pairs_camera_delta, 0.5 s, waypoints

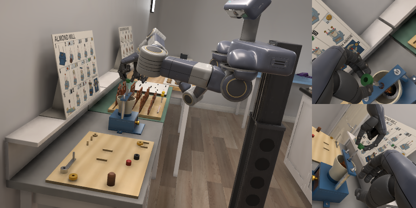R -73 -129 1536, -38 90 -20, -32 -33 -89, 20, tips 15 30 124, 21 64 125, 4 64 125, -12 65 122, -28 67 109. L -130 -120 1375, -13 95 29, 95 20 -24, 18, tips 14 -30 124, 24 -62 125, 6 -63 125, -10 -43 56, -22 -42 51. Base. Camera 549, 13 -95 -29

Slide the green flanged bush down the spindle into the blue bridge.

R: position x=+0 y=+0 z=+0 rotation rx=+0.1 ry=+0.0 rz=+0.0 grip=+1 thumb thumb_x=+0 thumb_y=+0 thumb_z=+0 index index_x=+0 index_y=+0 index_z=-1 middle middle_x=+0 middle_y=+1 middle_z=-1 ring ring_x=+0 ring_y=+0 ring_z=+0 little little_x=+0 little_y=+1 little_z=+0 | L: position x=-4 y=+23 z=+6 rotation rx=+0.7 ry=+0.3 rz=-0.9 grip=-15 thumb thumb_x=+1 thumb_y=-12 thumb_z=-3 index index_x=-1 index_y=+6 index_z=-2 middle middle_x=+0 middle_y=+5 middle_z=-2 ring ring_x=+0 ring_y=+0 ring_z=+0 little little_x=+0 little_y=+0 little_z=+0 | base forward=+0 left=+0 turn_left=+0.0
